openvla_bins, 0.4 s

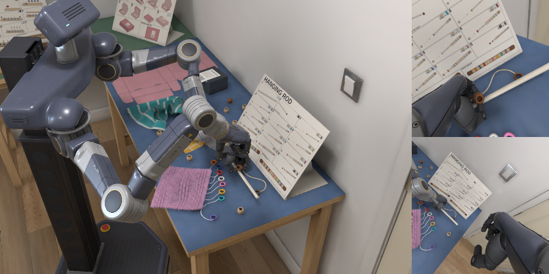R 75 54 1251, 2 78 62, 83 -36 43, 20, tips 17 22 106, 17 71 108, 6 43 74, -10 41 66, -21 39 59. L 126 134 1669, 8 87 49, -92 25 -31, 0, tips 16 -35 106, 19 -54 108, 6 -45 63, -10 -43 56, -22 -42 51. Base. Camera 1953, -2 -78 -63

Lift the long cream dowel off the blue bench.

128 128 128 128 128 128 55 128 128 128 128 128 128 128 128 128 128 128 128 128 128 128 127 129 130 132 124 128 0 128 128 128 128 128 128 128 128 128 128 128 128 128 128 128 128 128 128
